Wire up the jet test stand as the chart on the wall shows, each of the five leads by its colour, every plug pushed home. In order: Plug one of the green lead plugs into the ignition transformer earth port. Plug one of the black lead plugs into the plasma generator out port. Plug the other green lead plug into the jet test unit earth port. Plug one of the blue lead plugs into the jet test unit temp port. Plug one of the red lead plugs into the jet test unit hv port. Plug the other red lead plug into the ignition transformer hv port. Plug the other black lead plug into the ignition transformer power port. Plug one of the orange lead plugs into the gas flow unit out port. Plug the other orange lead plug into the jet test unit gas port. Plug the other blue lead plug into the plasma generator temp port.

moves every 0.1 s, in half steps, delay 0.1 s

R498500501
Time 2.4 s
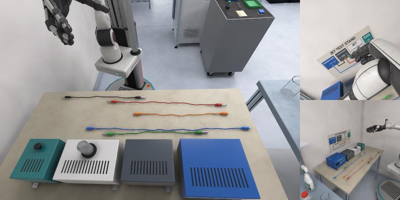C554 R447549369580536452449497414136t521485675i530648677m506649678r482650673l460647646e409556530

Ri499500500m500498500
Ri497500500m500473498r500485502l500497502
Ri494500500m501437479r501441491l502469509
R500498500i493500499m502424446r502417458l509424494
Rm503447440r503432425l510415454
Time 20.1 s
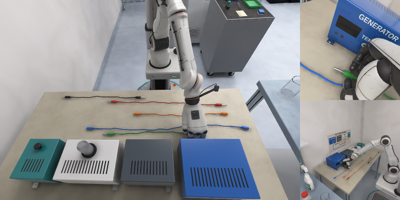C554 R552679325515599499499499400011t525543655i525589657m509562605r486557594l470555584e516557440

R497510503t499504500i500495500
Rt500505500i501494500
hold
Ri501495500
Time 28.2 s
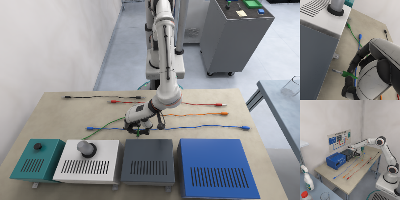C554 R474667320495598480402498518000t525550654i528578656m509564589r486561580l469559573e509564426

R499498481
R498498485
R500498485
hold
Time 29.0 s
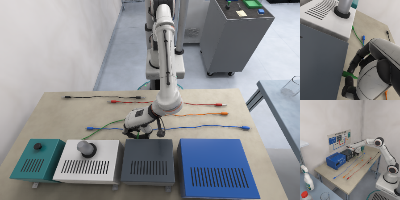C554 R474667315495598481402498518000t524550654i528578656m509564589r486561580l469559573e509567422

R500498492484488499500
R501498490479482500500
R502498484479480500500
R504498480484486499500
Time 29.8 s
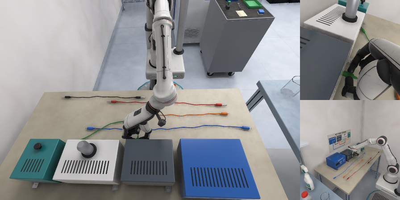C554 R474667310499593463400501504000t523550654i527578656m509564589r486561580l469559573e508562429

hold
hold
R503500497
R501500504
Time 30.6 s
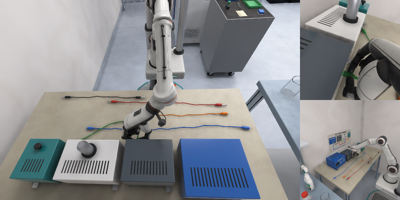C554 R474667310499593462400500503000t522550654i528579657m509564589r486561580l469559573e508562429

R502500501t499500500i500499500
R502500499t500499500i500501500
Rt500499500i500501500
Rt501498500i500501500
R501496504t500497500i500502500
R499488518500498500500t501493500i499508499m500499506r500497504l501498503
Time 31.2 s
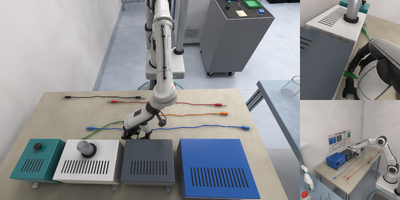C554 R474667310499593462400500503004t522547654i527582657m509564589r486561580l469559573e508562430

R497478534500492500500t501496500i498509499m500498510r500496505l501496505
R494478552500482500500t502499500i498505499m500498511r500498509l501498507
R491484562500472500500i498501500m499500508r500499505l501499505
R490492564500466500500i499499500m499500505r500500503
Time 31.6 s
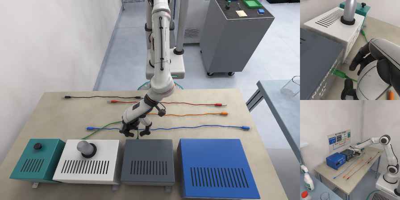C554 R474663319504593462400500490010t524544654i525590656m509561602r486558588l469556580e507556442

R490496564501464498500m500500503r500500503l500500502
R491498562502464499500m500500502r500500503l500500503
R491498560502464501500i500499500r500500503
R491500562500466500500m500501501r500500503l501500503
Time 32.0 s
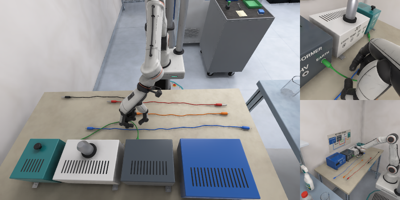C554 R472663333514593465407500463010t524544654i525590656m509561604r486557591l469556583e505551458

R491504560501466498500
R493504548501472498500
R494502536501478498500
R498502531501482498500
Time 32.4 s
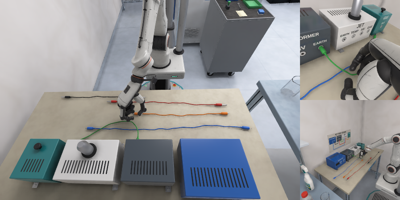C554 R471664343521593469417500444010t524544654i525589656m509562605r486558593l470556585e506549469

R498502531500484500500
R497502526502486501500
R496500520501488498500
R499502518501488498500
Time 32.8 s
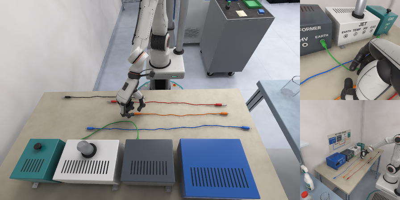C554 R470664349525593471424500436010t524544654i525589656m509562605r486558593l470556585e507549473

R499502518500488500500
R499500518500488500500
R499500518500488500500
R498500520500488500500
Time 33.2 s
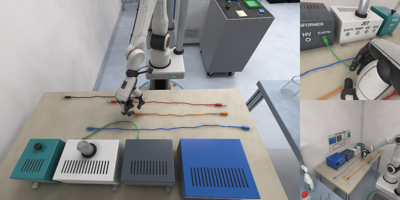C554 R470665353527593474429500429010t524544654i525589656m509562605r486558593l470556585e508549475

R498500522501486498500
R497500526501484498500
R497500526500484500500
R496502528500482500500
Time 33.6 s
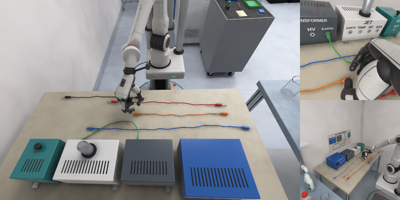C554 R470665358530593477437500422010t524544654i525589656m509562605r486558593l470556585e509549477

R495504540500474500500
R492504552500468500500
R492502556498464499500
R494506559501462498500
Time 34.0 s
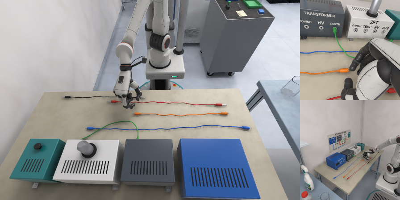C554 R468666369533593483456499410010t524544654i525589656m509562605r486558593l470556585e510549478

R492508556501464498500
R492510558502464499500
R493512560502462499500
R494514557502464499500
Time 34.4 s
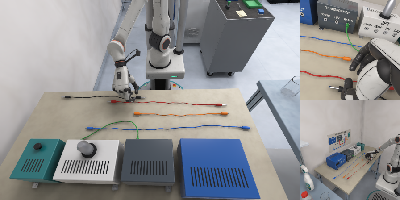C554 R467667381536593492481499402010t524544654i525589656m509562605r486558594l470556585e508549475

R496518545502474499500
R496518530502484499500
R498514516
R500506506502496499500
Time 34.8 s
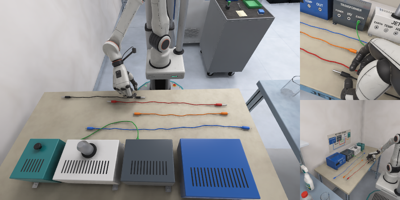C554 R466671389537593497495499400010t524544654i525589656m509562605r486558594l470556585e504549472

hold
hold
hold
hold
hold
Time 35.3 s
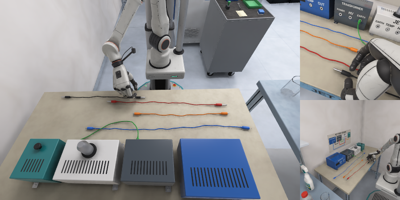C554 R466671389538593498496500400010t524544654i525589656m509562605r486558594l470556585e503549472

R502502501
hold
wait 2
R502506494502500509500t500499500i500501500
R506512487501500517500
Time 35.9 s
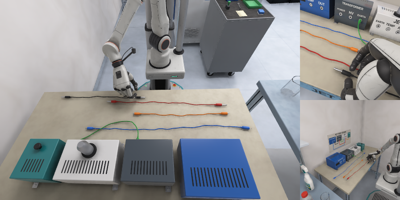C554 R467671389537593498496500400010t524544654i525589656m509562605r486558594l470556585e504549472

R511516482502500523500
R511518482503502528500
R510520486501502525500
R507518491499500518500
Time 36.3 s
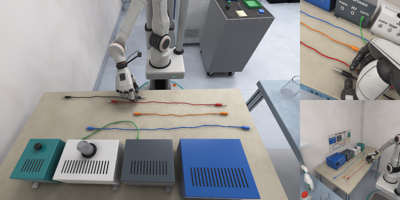C554 R468676385521598500495502400012t524543654i525590656m509562605r486558594l470556585e508549476

R504518495
R501518498
R500512500
hold
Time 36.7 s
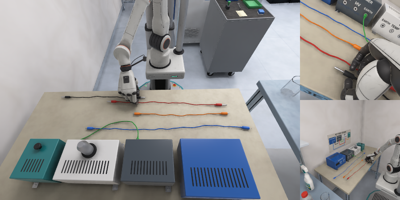C554 R468679384515599500495501400011t524543654i525590656m509562605r486558594l470556585e507549475

Rt500499501
Ri499501501
Rt500502501i500499501
Rt500505501i500496501
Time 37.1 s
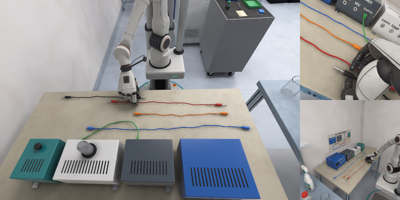C554 R468679384515599499495500400011t524543654i525590656m509562605r486558594l470556585e508549475

hold
Rt500503500i500495500
Rt500502500i501495500
Rt500502500i501495500
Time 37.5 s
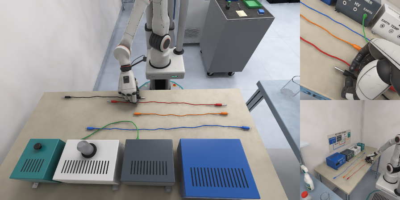C554 R468679384515599499495500400005t525548654i525586656m509562605r486558594l470556585e508549475

Rt500502500i501495500
Rt500503500i500495500
Rt500499500i500499500
Rt500502499i500497499m500500498r500500498l500500498
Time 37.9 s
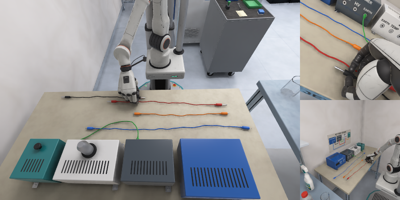C554 R468679384515599499495500400001t525550655i526583657m509562605r486558594l470556585e508549475

Rm500499495r500500496l501500496
Rr500500496
R501506504501500498500m500500495r500500496l501501496
R499506504501500484500m500500495r500500496l500501496
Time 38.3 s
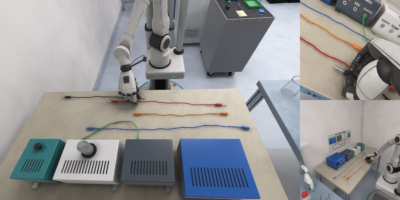C554 R468679384515599499495500400001t524550654i526582656m509561600r486557590l470556581e508549475

R499506504500500469500r500501496
R498506501499500460500m500501497l500501497
R498506501498500462500m500501498r499502498
R499500502501500475500
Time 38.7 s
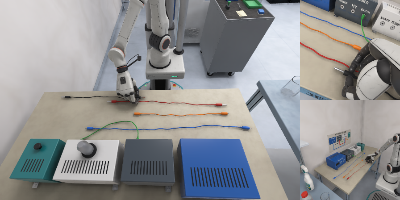C554 R468679384536593498495500400001t524550654i526582656m509562595r486558585l470557577e497550466

R502494501
R504492501
hold
hold
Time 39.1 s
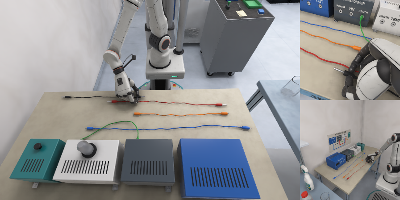C554 R469678384543590498495501400001t524550654i526582656m509562594r486559584l470558576e496550466

hold
R500480500500504500500t501507498i501493497l500500501
R502460499500510500500t501513495i502487494
R513442491499520502500t502518492i503483491m500501498r500501498l500501499
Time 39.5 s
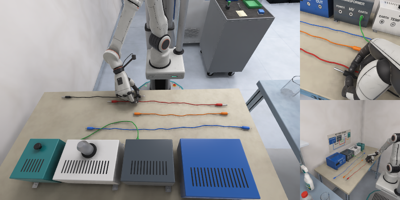C554 R469675384543590497493501400000t524551654i526581656m509562594r486559584l469558576e500550469

R526434482499528502500m500501497r500501497l501501497
R541440472501532502500t503518492i504483491m500501497r500501496
R550454462501534502500m500501497r500501497l500501498
R553470461499532502500t503517491
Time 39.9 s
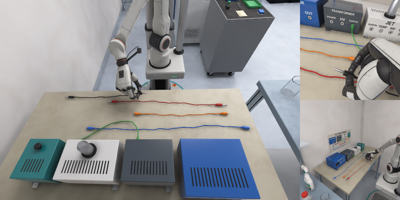C554 R476663378540591489471501404000t524552654i530580656m509564591r486560581l469559574e515550484

R553478461500532500500l500500499
R545486467500528500500
R535492472499520502500
R529496479499516502500t506517491m500500499l501500500
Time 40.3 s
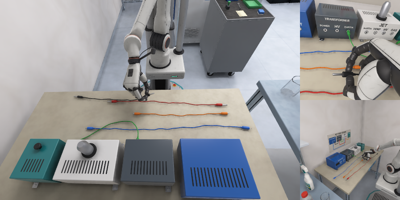C554 R486658370536591481451501413000t523553654i535579656m509564590r486561580l469559572e517551493

R529496479500516500500
R526496480500516500500
R524498482499514502500i495484490
R521498483498512501500
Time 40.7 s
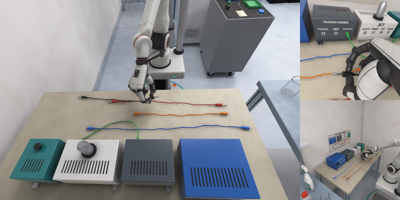C554 R491658365533592477441501419000t523553654i535579656m509564589r486561580l469559572e514552496

R521500485500512500500t507518491
R519500485500512500500
R519498485500510500500
R519498485500510500500t507518490i494483489
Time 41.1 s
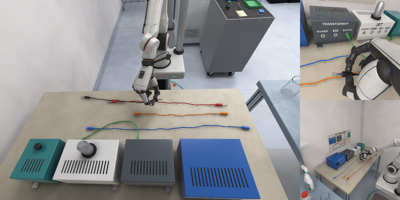C554 R496658362531592474435500424000t524553655i536579656m509564589r486561580l469559572e511551495

R521500483500512500500
R524500480500514500500
R527498479500516500500i499484491
R527498477499516502500
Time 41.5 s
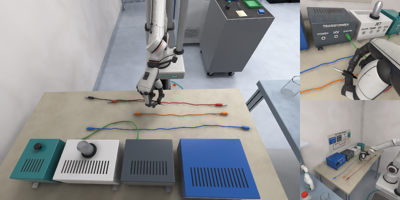C554 R501658358528592472428501430000t527552654i529580656m509564589r486561580l469559572e508551492

R530498475499518502500
R541498466500524500500i502485492
R556500456500532500500
R565500448499534502500
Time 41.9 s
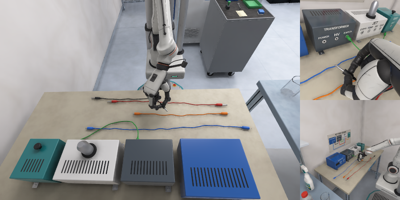C554 R509658351522592468417500444000t529552654i526580657m509564589r486561580l469559572e507549480

R565500448500534500500
R563502447500536500500
R563504445502536501500
R562508443502534499500
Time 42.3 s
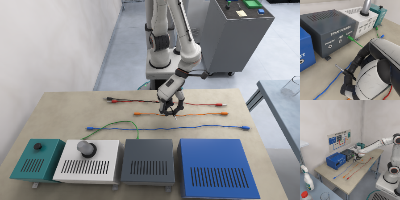C554 R523658339512592463405499468000t529552654i526580657m509564589r486561580l469559572e514551459

R558514442501534498500
R548524441500534500500t501518491i503484491
R532532445502530501500
R516536457501522498500
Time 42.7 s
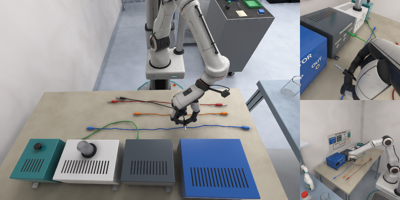C554 R534662326501593463400499494000t528552654i526580657m509564589r486561580l469559572e526560437

R505532474499512498500
R498516491
hold
hold
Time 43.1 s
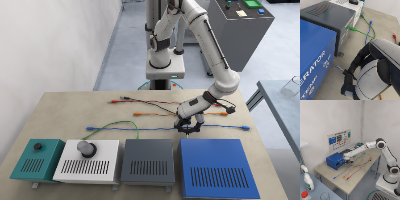C554 R535668321499593463400500503000t528552654i526580657m509564589r486561580l469559572e529563432

R498498501500500500500
hold
R496498499504496499500
R495494495513488497500
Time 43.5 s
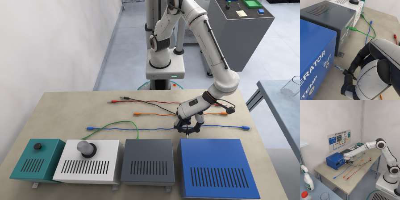C554 R535668321499593463400500503000t528552654i526580657m509564589r486561580l469559572e529564431

R494494490521482498500
R495496488521482500500
R494496492517486499500t501517491
hold
